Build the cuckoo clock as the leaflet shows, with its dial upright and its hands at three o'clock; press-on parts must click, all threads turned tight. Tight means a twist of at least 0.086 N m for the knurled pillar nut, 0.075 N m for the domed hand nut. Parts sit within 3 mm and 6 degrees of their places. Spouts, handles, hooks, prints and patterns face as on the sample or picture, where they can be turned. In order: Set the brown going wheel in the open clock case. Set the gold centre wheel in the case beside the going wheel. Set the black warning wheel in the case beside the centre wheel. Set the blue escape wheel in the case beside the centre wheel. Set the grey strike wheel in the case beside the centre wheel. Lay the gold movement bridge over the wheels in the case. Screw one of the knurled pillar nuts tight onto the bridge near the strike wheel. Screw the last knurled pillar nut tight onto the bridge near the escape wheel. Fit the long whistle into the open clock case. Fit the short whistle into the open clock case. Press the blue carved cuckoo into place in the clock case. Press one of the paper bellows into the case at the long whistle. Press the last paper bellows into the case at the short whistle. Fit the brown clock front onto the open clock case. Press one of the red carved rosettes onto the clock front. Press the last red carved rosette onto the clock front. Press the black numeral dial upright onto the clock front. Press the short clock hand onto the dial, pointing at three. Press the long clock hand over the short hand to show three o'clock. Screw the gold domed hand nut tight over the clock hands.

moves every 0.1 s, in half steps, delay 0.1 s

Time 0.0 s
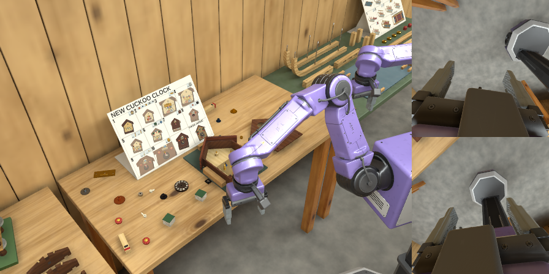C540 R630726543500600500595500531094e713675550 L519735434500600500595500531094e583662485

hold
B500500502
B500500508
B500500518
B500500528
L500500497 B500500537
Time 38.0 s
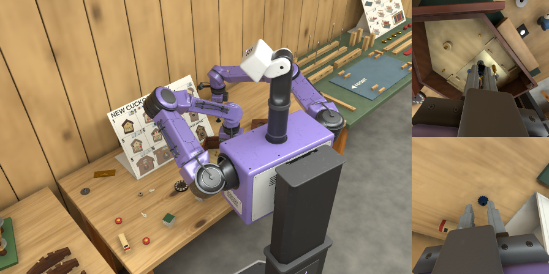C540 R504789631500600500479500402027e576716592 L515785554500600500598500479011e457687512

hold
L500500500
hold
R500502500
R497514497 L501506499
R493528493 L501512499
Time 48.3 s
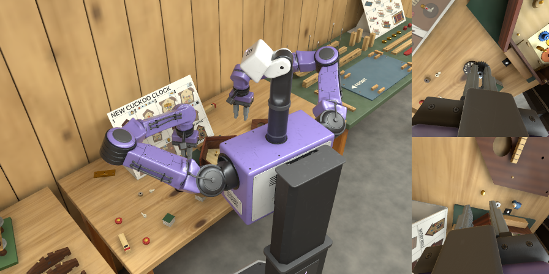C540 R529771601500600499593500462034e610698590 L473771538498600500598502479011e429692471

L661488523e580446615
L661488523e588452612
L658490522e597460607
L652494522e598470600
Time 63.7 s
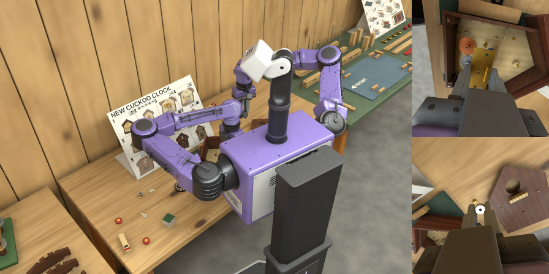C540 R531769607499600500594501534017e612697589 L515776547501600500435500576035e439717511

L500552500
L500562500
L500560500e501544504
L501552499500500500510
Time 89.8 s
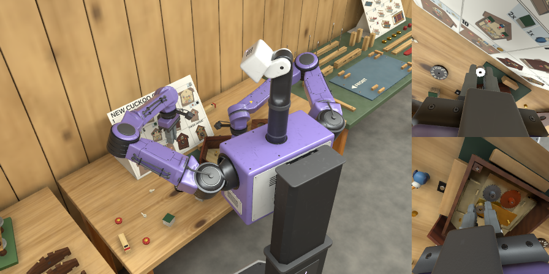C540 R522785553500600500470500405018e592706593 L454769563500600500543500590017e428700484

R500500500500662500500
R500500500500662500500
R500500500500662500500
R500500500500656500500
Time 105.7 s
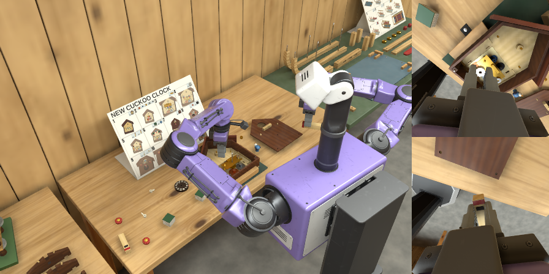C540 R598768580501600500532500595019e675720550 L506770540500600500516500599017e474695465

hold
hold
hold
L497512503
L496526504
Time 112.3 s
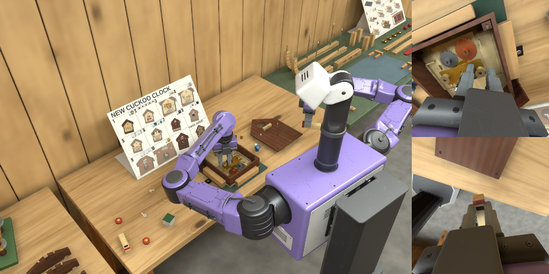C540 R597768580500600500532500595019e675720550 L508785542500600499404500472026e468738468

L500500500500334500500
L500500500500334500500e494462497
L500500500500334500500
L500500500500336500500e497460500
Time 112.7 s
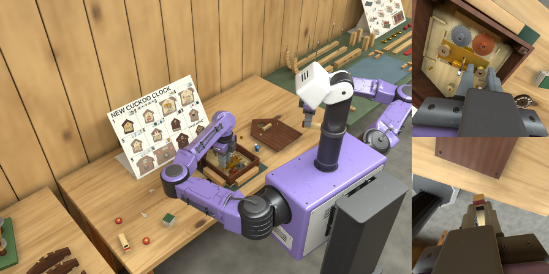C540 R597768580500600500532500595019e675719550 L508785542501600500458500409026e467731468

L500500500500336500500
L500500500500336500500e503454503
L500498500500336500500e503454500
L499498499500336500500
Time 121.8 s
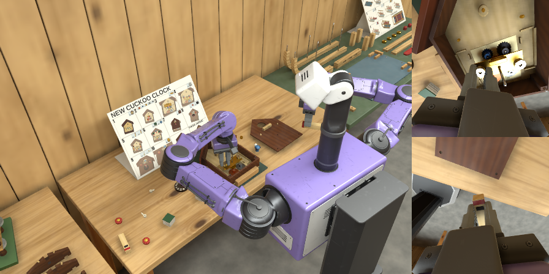C540 R597768580500600500532500595019e675719550 L508785542499600500599501510017e470712469

L500500500501600499500
L500500500501574499500
L500500500501560499500
L500500500500556500500
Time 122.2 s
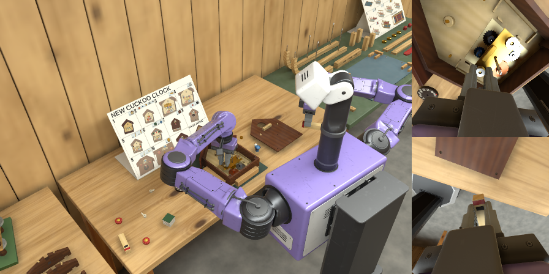C540 R597767580500600500532500595019e675719550 L508785542500600501591500458017e468718469

L500500500500558500500e499518501
L500500500500584500500
L500500500500610500500e496538498
L500500500500610500500
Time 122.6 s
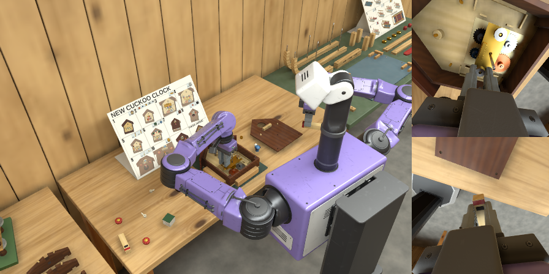C540 R597768580500600500532500595019e675719550 L508785542500600500571500429017e468720469

L500500500500592500500
L500500500500572500500
L500500500500560500500e499518501
L500500500500556500500
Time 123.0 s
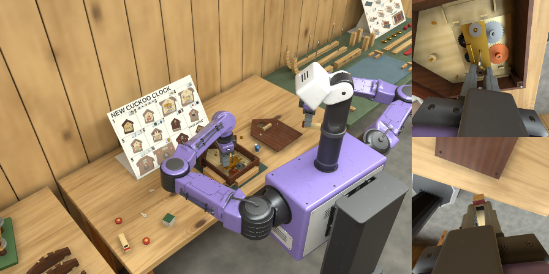C540 R597768580500600500532500595019e675720550 L508785542500600500529500404017e467724468

L500500500500560500500
L500500500500584500500e501524501
L500500500500610500500
L500500500500610500500e500536497
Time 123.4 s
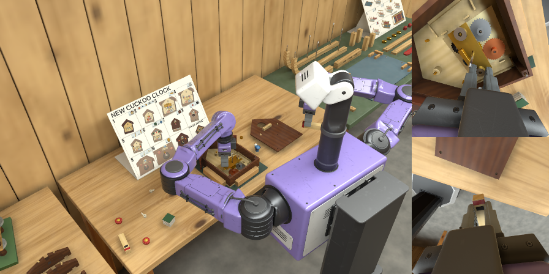C540 R597768580500600500532500595019e675719550 L508785542500600500494500400017e467727468

L500500500500592500500
L500500500500572500500
L500500500500560500500
L500500500500556500500
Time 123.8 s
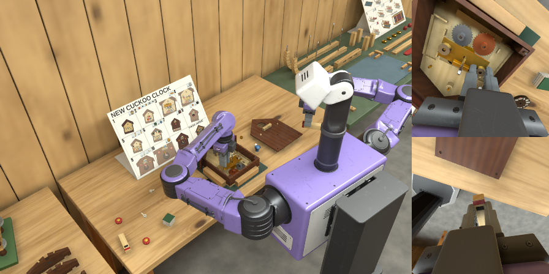C540 R597768580500600500532500595019e675719550 L508785542500600500448500415017e467731468

L500500500500558500500e501520499
L500500500500584500500
L500500500500614500500e506536500
L500500500500640500500
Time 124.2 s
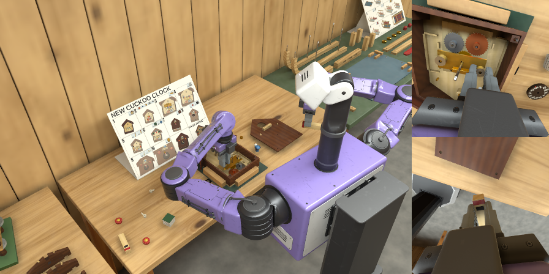C540 R597768580500600500532500595019e675719550 L507785542500600500422500438017e468734468

L500500500500654500500e508542500
L500500500500660500500
L500500500500656500500e511546500
L500500500500630500500
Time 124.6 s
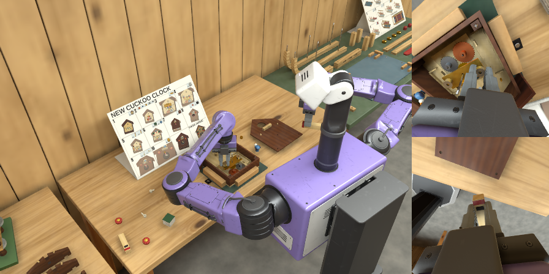C540 R597768580500600500532500595019e675719550 L507785542500600499401500511017e469739468

L501500501500600500500
L503500500500574500500
L503500500499562499500
L503500500499556499500e507520499
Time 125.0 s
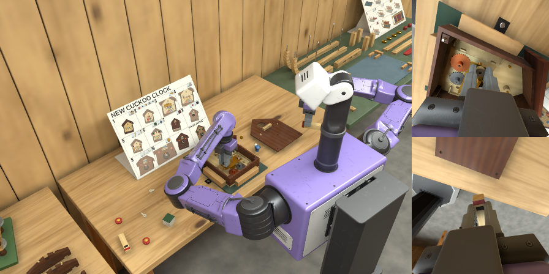C540 R597767580501600500532500595019e675720550 L507785542499600500421500561017e470744469

L503500500500552497500
L501500499501538499500
hold
L500500500500510500500
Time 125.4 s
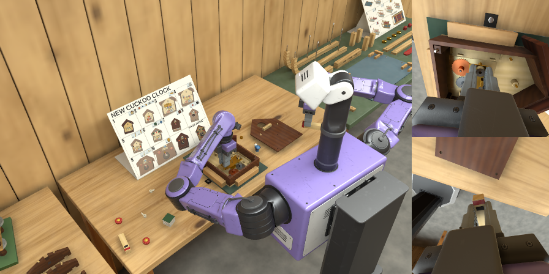C540 R597767580500600500532500595019e675719550 L507785542500600500439500579017e471747468

hold
hold
hold
L500500500500500500510
L501500501500500500509
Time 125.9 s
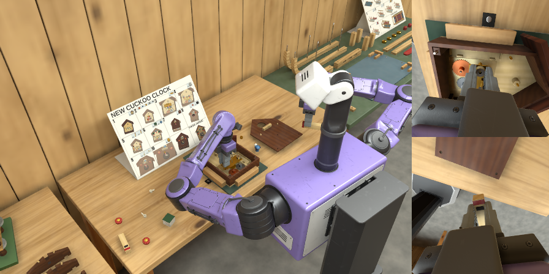C540 R597768580500600500532500595019e675719550 L507785542500600500441500581017e471747468

hold
L501500499
L501500499500492500500
L500500497500452500500
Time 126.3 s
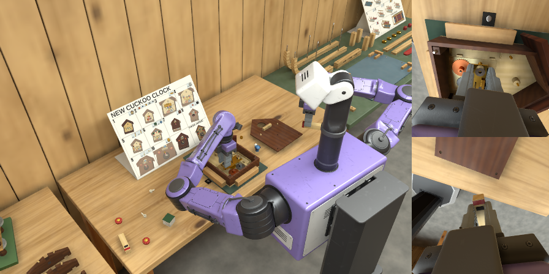C540 R598768580500600500532500595019e675719550 L508785542500600500441500581026e471747469

L500498500500406500500e492476500
L500498500500366500500
L500498500500346500500e487462498
L500498500500338500500
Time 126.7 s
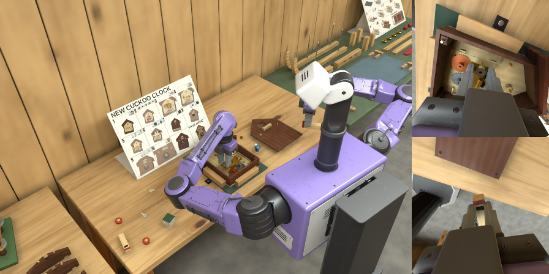C540 R598768580500600500532500595019e675719550 L508785542500600500417500555026e470744469

L500500500500336500500e489460497
L500500500500336500500
L499500499500336500500e490460495
L497498500500336500500
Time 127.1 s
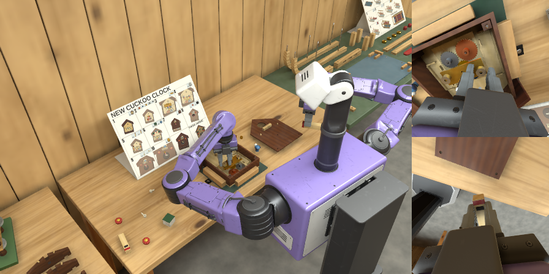C540 R597767580500600500532500595019e675719550 L508785542500600500403500474026e468737468

L497498500500334500500e494456500
L499498501500334500500e496460498
L500500500500334500500
Re501494499 L500500500500336500500e500458500
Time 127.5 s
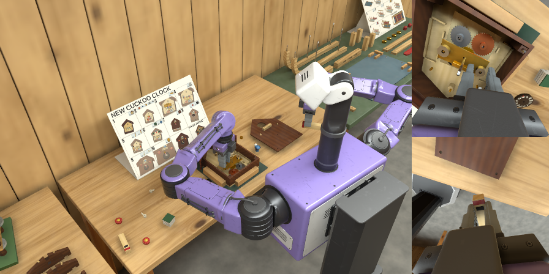C540 R597768580500600500532500595019e675720550 L508785542500600500456500410026e467731468

L501500499500336500500
L500500500500336500500e503458503
L500498500500336500500
L500498500500334500500e507456504
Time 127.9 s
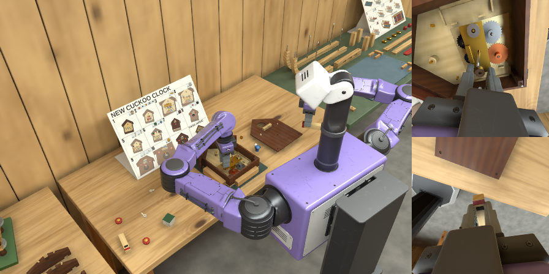C540 R597768580500600500532499595019e675719550 L508785542500600500539500408026e467724468

L500498500500334500500
L500498500500334500500e511456506
L499500499500336500500
L499500499500336500500e513452502
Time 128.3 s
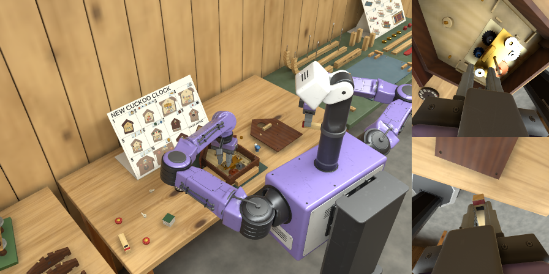C540 R597768580500600500532500595019e675719550 L508785542500600500595500470026e468717469

L499500499500344500500
L500498500500382500500e511466503
L500498500500428500474
hold
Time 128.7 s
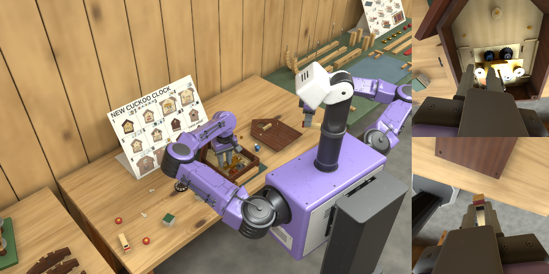C540 R597767580500600500532500595019e675719550 L508785542499600500588500548026e471709470

hold
hold
hold
hold
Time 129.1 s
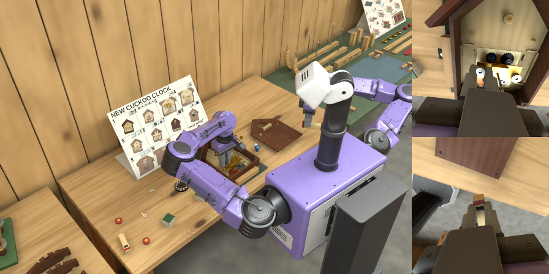C540 R597768580500600500532500595019e675719550 L508785542499600500580500560017e471709470

L500500500500548500500
L500500500500596500500e490532498
L500500500500640500500
L500500500500658500500e485552495
L500500500500664500500
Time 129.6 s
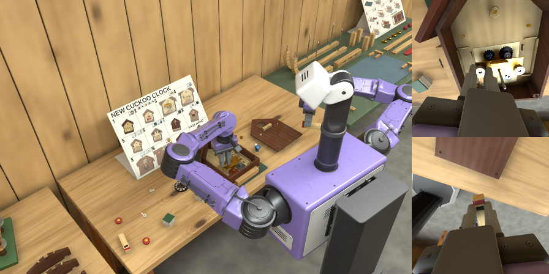C540 R597768580500600500532500595019e675719550 L508785542499600500596501528017e470712469

L500500500500664500500e487554495
L500500500500666500500
L500500500499666499500e493554498
L500500500499666499500
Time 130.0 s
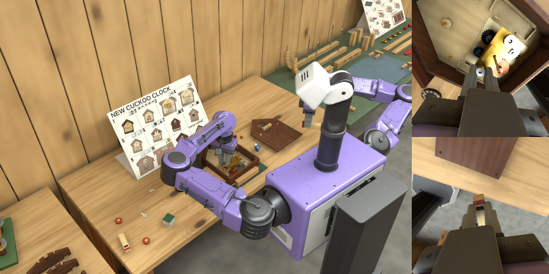C540 R597768580500600500532500595019e675719550 L508785542499600500584501446017e468719469

L500500500499666499500e496550498
L500500500500666500500
L500500500501666499500e500546500
L500500500501666499500e500546497
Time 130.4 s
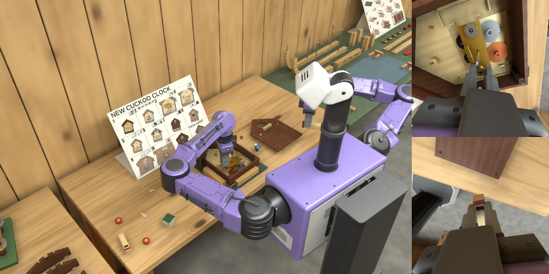C540 R597768580500600500532500595019e675719550 L507785542500600500514500401017e467726468

L501500499501666499500e504548502
L501500499500666500500
L501500499500666500500e508548503
L501500499500666500500
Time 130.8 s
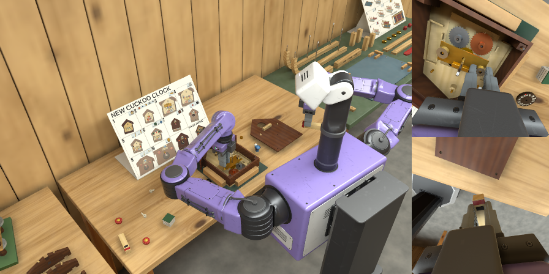C540 R597767580500600500532500595019e675719550 L507785542500600500434500425017e467733468

L501500499500666500500e511550503
L500500500500666500500
L500500500500658500500e511544500
L500500500499618499500
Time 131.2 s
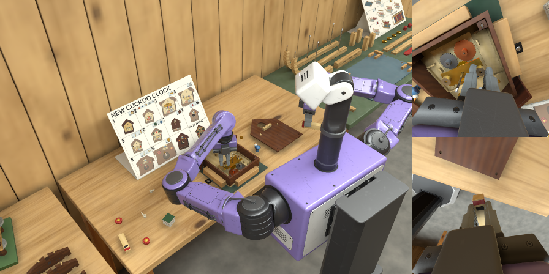C540 R597768580500600500532500595019e675719550 L507785542500600499400500501017e469740468

hold
L500500500499532499500
hold
hold
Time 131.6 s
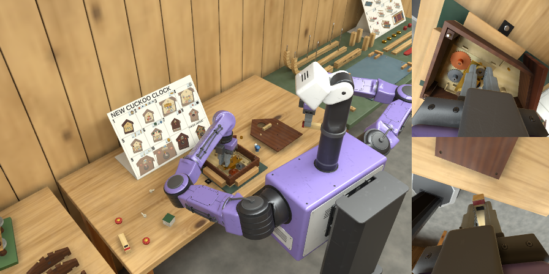C540 R597767580500600500532500595019e675719550 L507785542500600499413500549017e470743469

hold
hold
L500500500501502499510
L500500500501502499508
hold
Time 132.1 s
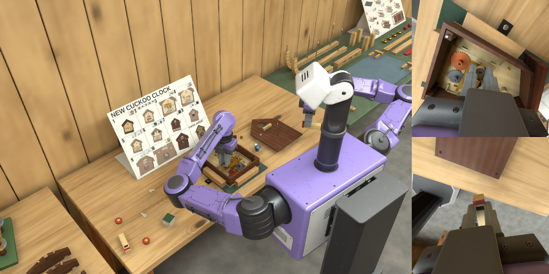C540 R597768580500600500532500595019e675719550 L507785542500600499414500551017e470743469

hold
hold
hold
L501496499
L501478499
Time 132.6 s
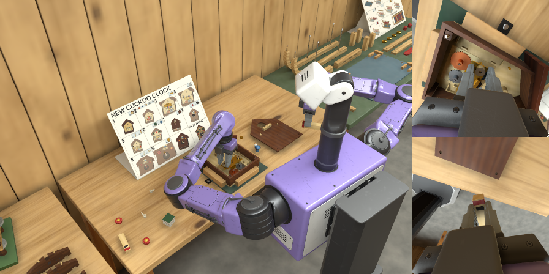C540 R597768580500600500532500595019e675719550 L508785542500600500414500551025e470744468

L500454500
L500428500e497454511
L497416497500494500500e494444508
L489424488500476500500e486446494
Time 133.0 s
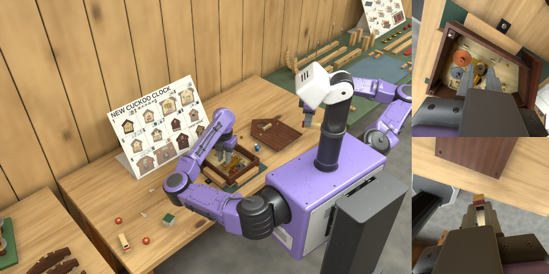C540 R597768580500600500532500595019e675719550 L507780542500600500414500551025e469740469

L477444475500452500540e477450478
L460466460499422501540e466454458
L447484449500398500540e460462442
L438496440500378500529e456462429
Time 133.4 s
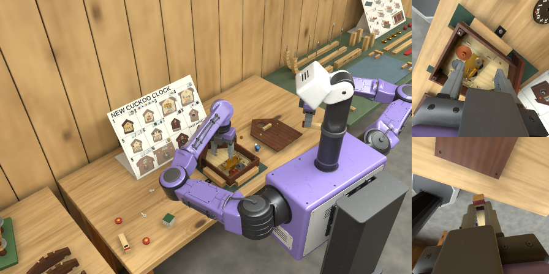C540 R598768580500600500532500595019e675719550 L505771539500600500406500534065e466733467

L434506435499370499500e455466416
L432512433499364499500e461470414
L432512433499364499500e465470412
L432514433500364500500e469476411
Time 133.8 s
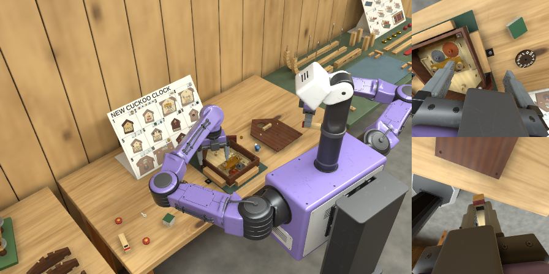C540 R597768580500600500532500595019e675719550 L496771530500600500404500471094e460727455

L432514433500364500500e475476411
L432514433500364500500e480478414
L432514433499362499500e485484416
L432514433499362499500e489484415
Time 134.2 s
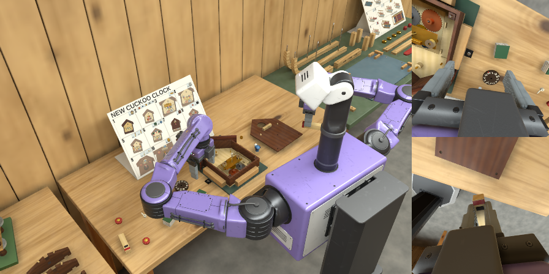C540 R597768580500600500532500595019e675719550 L485773520500600501447501415094e455724442

L432514433499362499500e493490419
L432516433497364500500e496492419
L432514433499364501500e499496416
L432514433499364501500e503498424
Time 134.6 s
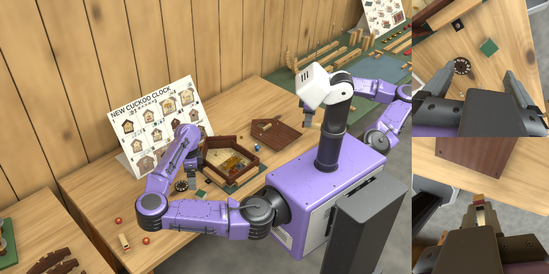C540 R597768580500600500532500595019e675719550 L475775510501600501516501401094e453722429

L432514433500362500500
L432516433500364500500
L432514433500364500500
L432516433499364499500
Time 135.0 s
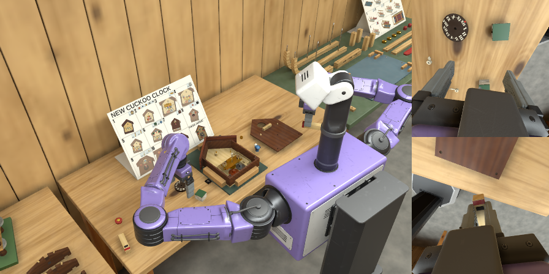C540 R597768580500600500532500595019e675719550 L464777500500600501577501436094e454722416

L432514433499362499500
L432514433500362500500
L432514433500362500500
L432514433499364501500
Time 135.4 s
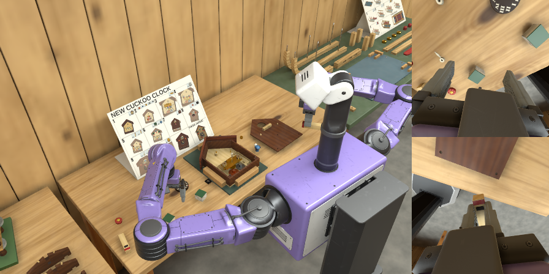C540 R597768580500600500532500595019e675719550 L454779490500600501600500502094e456722406

L432514433500364500500
L432516433499364499500
L432516433500364500500
L432516433500362500500
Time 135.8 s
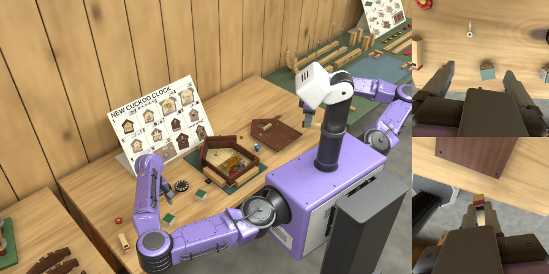C540 R597768580500600500532500595019e675719550 L443782480500600501574500567094e459724397

L432514433499362501500
L432514433500362500500
L432514433500366500500
L429516430500384500500
